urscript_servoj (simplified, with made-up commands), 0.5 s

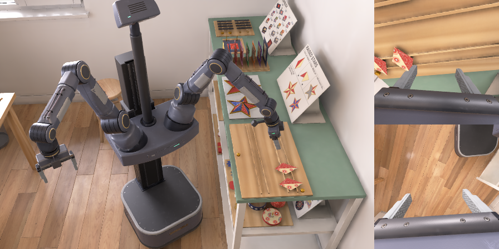R joints 41 -2 -1 86 -15 82 -42, 284 -515 292, 0 0 -100, 0 100 0, 110. L joints -10 34 -51 96 6 30 12, 482 476 98, 23 26 -94, -74 68 1, 82. Torso joints 536. Base. Camera 1306 -501 1355, -64 36 -68, 51 86 -3
right: servoj([0.7161, -0.0347, -0.0131, 1.5049, -0.2621, 1.4373, -0.7247])
right: rq_move(0)
left: servoj([-0.1690, 0.5963, -0.8814, 1.6750, 0.0993, 0.5232, 0.2162])
left: rq_move(64)
set_torso([0.536])
set_base([0.000, 0.000, 0.0000])

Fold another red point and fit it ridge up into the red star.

right: servoj([0.7171, -0.0369, -0.0143, 1.5056, -0.2606, 1.4386, -0.7274])
left: servoj([-0.2934, 0.9788, -1.0104, 1.3864, 0.2236, 0.5883, 0.6349])
set_base([0.000, 0.000, -0.0003])
